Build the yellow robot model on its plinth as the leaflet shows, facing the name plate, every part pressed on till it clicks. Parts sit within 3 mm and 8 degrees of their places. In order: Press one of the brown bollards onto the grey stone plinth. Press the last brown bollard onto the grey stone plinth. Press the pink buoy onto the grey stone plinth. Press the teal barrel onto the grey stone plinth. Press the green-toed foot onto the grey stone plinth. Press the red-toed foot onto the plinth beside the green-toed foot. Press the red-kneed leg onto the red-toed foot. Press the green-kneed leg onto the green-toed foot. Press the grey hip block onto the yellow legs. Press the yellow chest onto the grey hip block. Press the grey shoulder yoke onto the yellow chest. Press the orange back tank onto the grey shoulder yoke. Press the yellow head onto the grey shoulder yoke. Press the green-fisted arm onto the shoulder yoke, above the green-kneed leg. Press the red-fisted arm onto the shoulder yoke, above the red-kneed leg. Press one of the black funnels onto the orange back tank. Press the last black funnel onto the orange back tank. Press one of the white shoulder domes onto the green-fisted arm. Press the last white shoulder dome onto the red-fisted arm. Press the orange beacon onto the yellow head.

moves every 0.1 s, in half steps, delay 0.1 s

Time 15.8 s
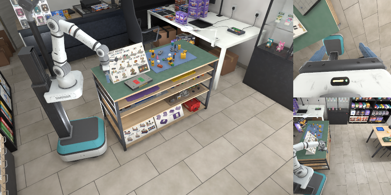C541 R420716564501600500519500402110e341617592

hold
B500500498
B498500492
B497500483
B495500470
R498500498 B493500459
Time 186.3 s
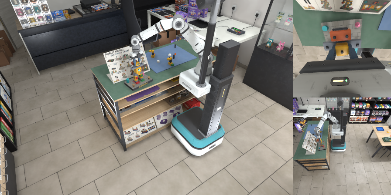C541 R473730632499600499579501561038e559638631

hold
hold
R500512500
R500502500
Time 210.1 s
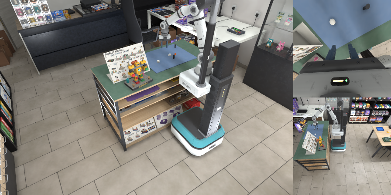C541 R542729710499600500600501510040e598620655

R579552592500470500500
R577558590502470498500
R574564584502472498500
R564570572502476500500
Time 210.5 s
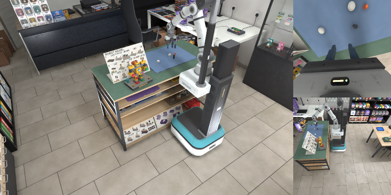C541 R559739728499600500595501530040e600624667

R551574559502480500500
R534568540502486500500
R517556523
R506532508
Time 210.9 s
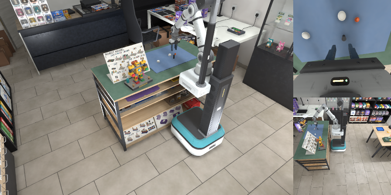C541 R570753740499600500590501543040e600630680

R502512502
hold
hold
R500520500500498498500
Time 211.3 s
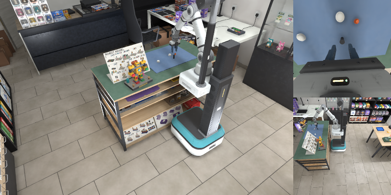C541 R571757741499600500590500544040e599632682

R500542500
R500562500
R500564502
R500556500
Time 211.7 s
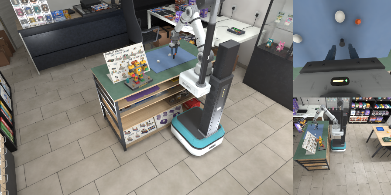C541 R571764741500600500589500545040e597636686

R500542500
R500524500
hold
hold
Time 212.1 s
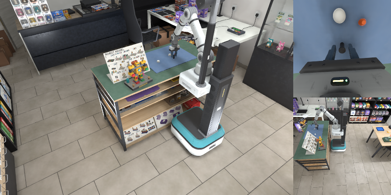C541 R571773741500600500589500545040e595640691

hold
R500498500500500500460
hold
hold
hold
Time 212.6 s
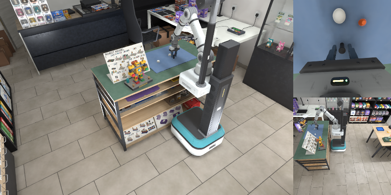C541 R571773741500600500589500545032e595640691

hold
hold
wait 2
R500486498
R500458498
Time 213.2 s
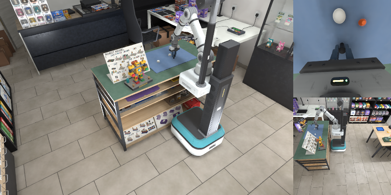C541 R571773741500600500589500545019e595640691

R493424490500498500500
R479398477500496500500
R462390460500492500500
R445394445500488500500
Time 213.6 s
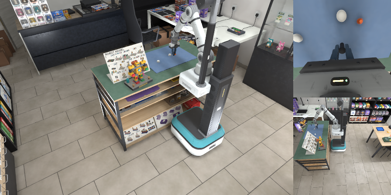C541 R569760739500600501589500546019e598633683

R434408432498486500500
R424418426498484500500
R418428419498484500500
R416434417500482500500
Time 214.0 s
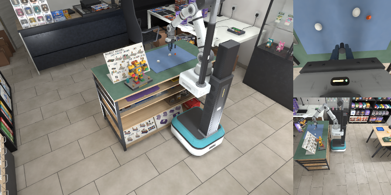C541 R556741727500600501584499554019e598625667

R415442413498482500500
R413446413498482502500
R411452411498482502500
R409454411500482502500
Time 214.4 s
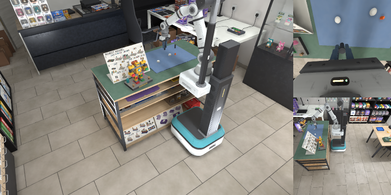C541 R539729710500600501577499564019e597621656

R409458409500480500500
R407462411498480500500
R407466409498480500500
R407468409498482500500
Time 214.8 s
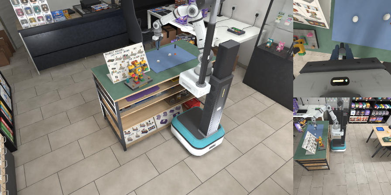C541 R518719690500600501567499574019e590621648

R407470407498480502500
R407472407498480502500
R407478407500480502500
R405480407500482500500
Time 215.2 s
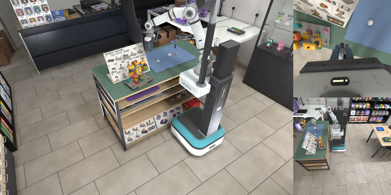C541 R502714674500600500557500582019e584623644

R405484407498480500500
R405486409498480500500
R411494411500480502500
R418502417500484502500
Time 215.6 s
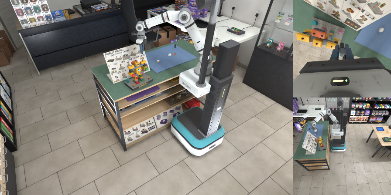C541 R480710653500600500544500590019e568631638

R439516439498488502500
R466534466498492500500
R489536489
R500520498
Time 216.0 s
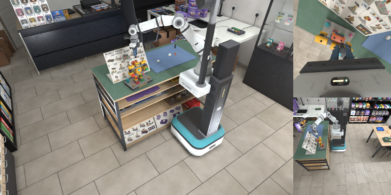C541 R470713643500600500537500593019e561637635

R500504500
hold
hold
R500508502502500500500
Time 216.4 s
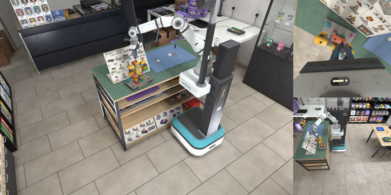C541 R470715643500600500537500593019e560637635

R502518502
R502522502
R500520500
R500518500
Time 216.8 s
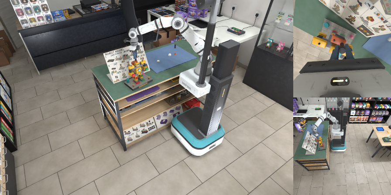C541 R470719643500600500537500593019e560638635

R500520500
R500520500
R500528500
hold
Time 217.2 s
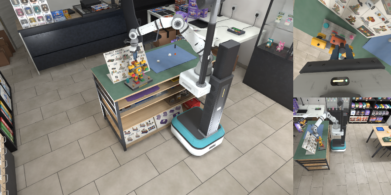C541 R470720643499600501537500593019e559638635

hold
R500514498
R500504498
R500502498500500498500
hold
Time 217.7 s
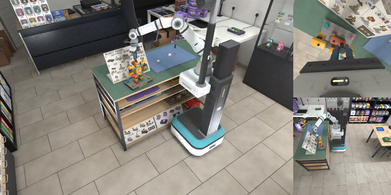C541 R470720643500600500537500593019e559638635

hold
hold
R500502500500500498520
hold
R500502500500500500500
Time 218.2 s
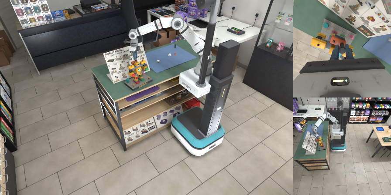C541 R470720643500600501538499593020e559638635

hold
hold
hold
R500484500
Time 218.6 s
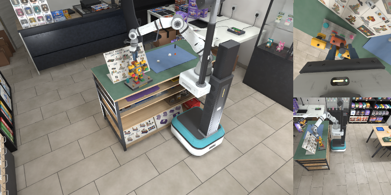C541 R470721643500600501538499593039e559638635

R500456500
R515438523
R539440560500502500500
R563458594500504500500
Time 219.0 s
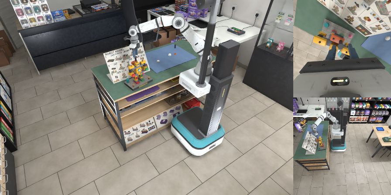C541 R471712645500600501538499593039e561636635

R574476610500506500500
R578492612500506500500
R576500616500506498500
R578504616500504498500
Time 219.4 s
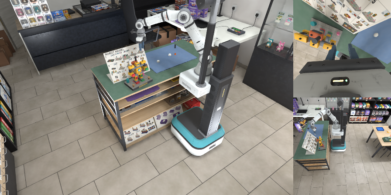C541 R486708667500600500541500591039e572629642

R578506616500504498500
R578510614500504500500
R578512614500506500500
R576514614502506500500
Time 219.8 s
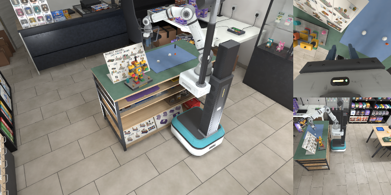C541 R502709690500600500544500590039e581626650

R576514614502506500500
R576518614
R576520614500504498500
R576522614500506498500
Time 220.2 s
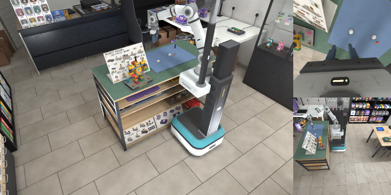C541 R518713713499600500547500588039e587625657

R576522614502506500500
R576524614502506500500
R576528612
R576530612500504500500
